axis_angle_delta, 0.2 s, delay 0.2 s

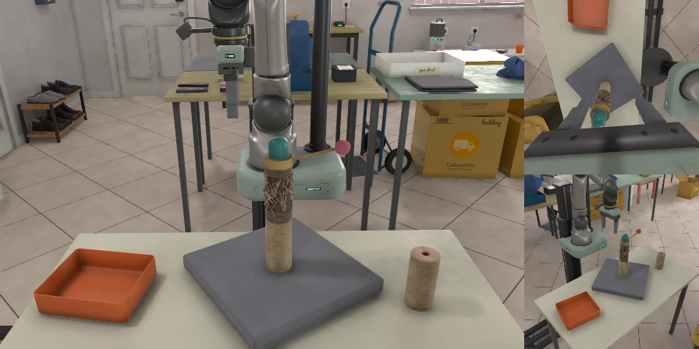R 450 -88 395, 0 0 -100, -100 -3 0, 81. Base. Camera 1335 -32 641, -91 0 -41, 1 100 -2

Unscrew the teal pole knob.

position: 1.8 4.3 -0.5; rotation: 0.00 -0.01 -1.00 37.3
